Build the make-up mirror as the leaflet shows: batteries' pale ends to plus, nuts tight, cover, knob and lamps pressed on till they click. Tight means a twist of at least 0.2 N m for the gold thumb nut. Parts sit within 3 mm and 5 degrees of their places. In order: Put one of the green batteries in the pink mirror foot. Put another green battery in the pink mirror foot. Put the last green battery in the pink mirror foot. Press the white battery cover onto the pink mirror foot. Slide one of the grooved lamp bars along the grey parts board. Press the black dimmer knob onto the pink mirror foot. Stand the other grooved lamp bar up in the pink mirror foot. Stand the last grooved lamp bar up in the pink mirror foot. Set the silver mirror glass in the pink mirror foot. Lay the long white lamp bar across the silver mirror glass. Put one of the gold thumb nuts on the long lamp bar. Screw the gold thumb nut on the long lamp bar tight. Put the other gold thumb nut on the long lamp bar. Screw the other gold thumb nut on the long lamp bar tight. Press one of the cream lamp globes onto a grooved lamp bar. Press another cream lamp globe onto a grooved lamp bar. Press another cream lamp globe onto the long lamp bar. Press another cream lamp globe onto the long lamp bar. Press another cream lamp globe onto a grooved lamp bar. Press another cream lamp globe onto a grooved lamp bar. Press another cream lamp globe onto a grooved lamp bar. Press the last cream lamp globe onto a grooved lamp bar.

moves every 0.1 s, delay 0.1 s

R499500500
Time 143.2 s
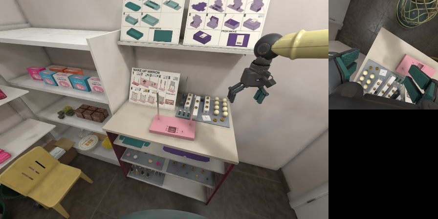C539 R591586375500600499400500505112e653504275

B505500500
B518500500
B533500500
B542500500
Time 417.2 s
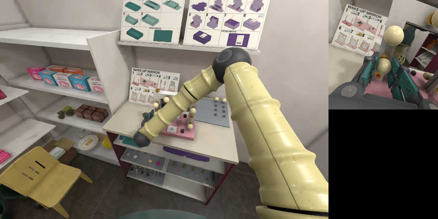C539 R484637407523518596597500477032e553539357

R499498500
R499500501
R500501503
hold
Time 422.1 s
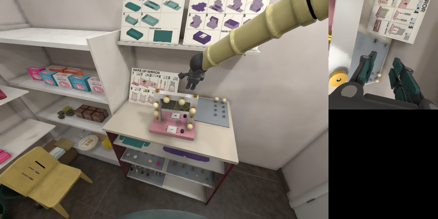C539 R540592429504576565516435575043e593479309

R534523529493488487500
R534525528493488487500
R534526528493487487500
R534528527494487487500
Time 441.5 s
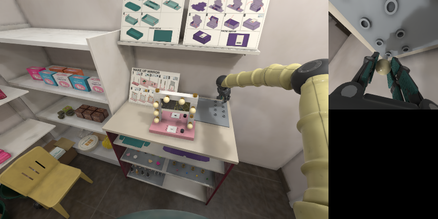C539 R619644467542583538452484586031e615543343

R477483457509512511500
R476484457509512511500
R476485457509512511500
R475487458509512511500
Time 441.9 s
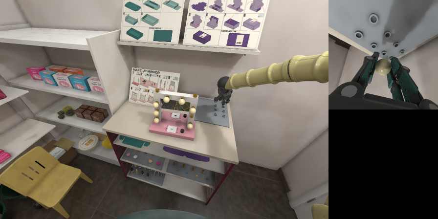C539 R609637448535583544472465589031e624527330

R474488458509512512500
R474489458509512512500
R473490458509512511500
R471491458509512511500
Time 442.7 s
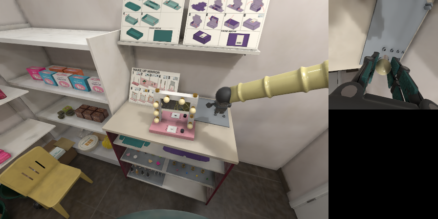C539 R585629412526579556519439577031e639516310

R466500464509512511500
R464502468509512511500
R463504470509512511500
R463505474509512511500
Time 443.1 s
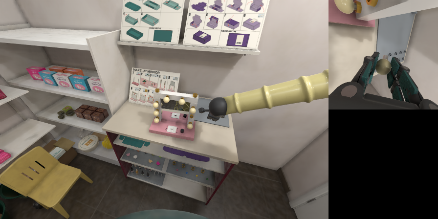C539 R570629396524575562542434563031e643520308

R464506478509512511500
R465507484509513510500
R467507488509513509500
R470506492509513509500
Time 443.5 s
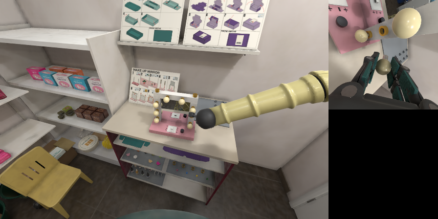C539 R555632387525570567563435543031e637525318

R474505496509513510500
R478505499509513510500
R482504501509513509500
R485503502509513509500
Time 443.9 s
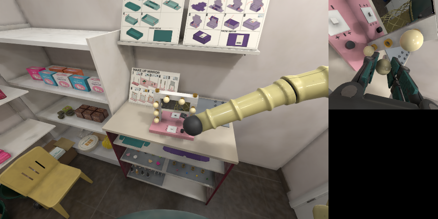C539 R545634386529565570577441524031e628531329

R487502502509513510500
R491502503510512510500
R493501504510512510500
R494501504509512510500
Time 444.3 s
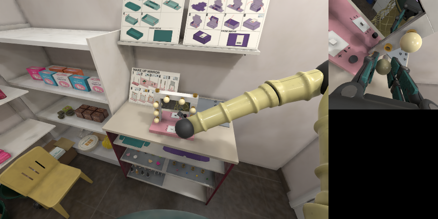C539 R540635387534559573588453497031e622538336

R496501505509511509500
R499501509507508506500
R501500512504504504500
hold
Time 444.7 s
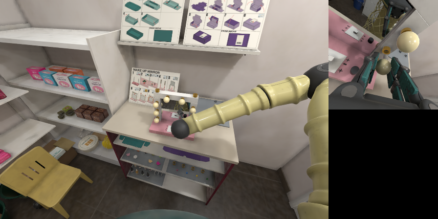C539 R538636390538555574591465479031e620544340

R500499502
R500499500
hold
hold
hold
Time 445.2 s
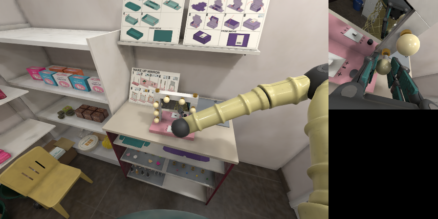C539 R539636392538555574592466479031e621545339

R500500502500499501500
R501500505500497502500
R502500507500498502500
R502500507
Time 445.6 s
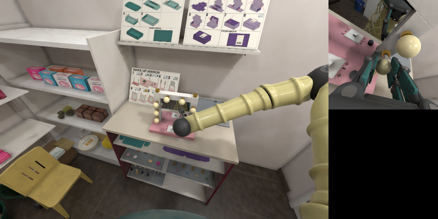C539 R539636393536556575592467480031e622545338

R500500504
hold
hold
hold
hold
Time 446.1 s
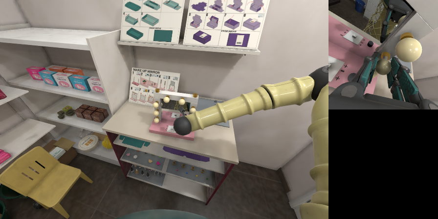C539 R539636395535556575593468481031e623545338

R501501505
R502503510
R502502508
R502502505
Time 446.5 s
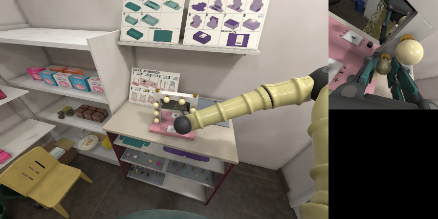C539 R540636396535556575593468481031e623545339

R500501501
R499499497
R499499496
hold
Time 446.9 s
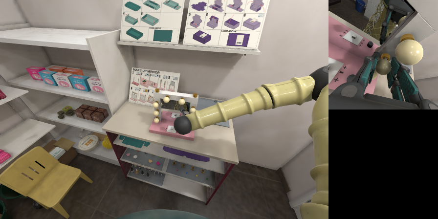C539 R540636395535556575593468481031e623545337

hold
R499499497501500500511
hold
R499499497
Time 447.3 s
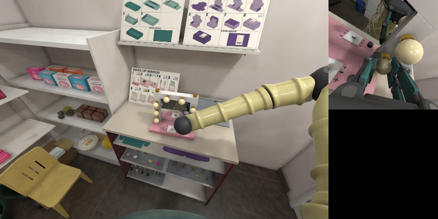C539 R540636395534556576593468481040e623545338

hold
hold
hold
hold
R496499487e500503501
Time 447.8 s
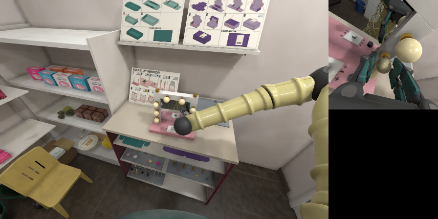C539 R540636395534556576593468481043e623545338

R493498474500500500537
R490491463
R489484458
R490483463
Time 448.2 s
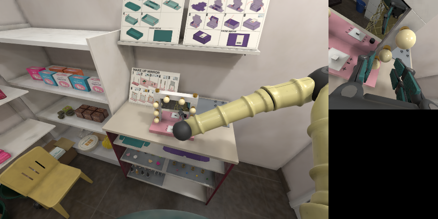C539 R538635387534556576593468481049e623545338

R493486474
R496493487
R499498496
hold
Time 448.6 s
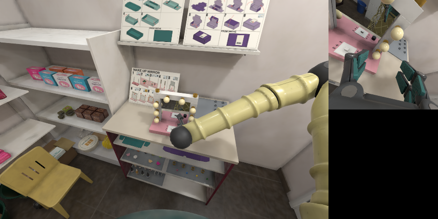C539 R534629373534555576593468481080e621542339

hold
hold
hold
hold
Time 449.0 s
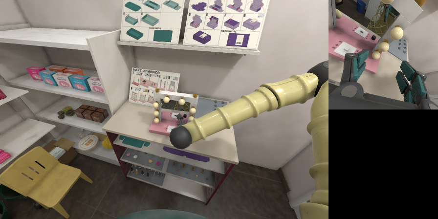C539 R534629373535556576593468481080e621542339

hold
hold
hold
hold
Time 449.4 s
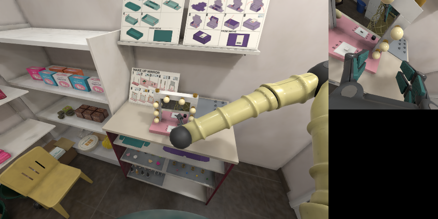C539 R534629373535556576593468481080e621542339

done
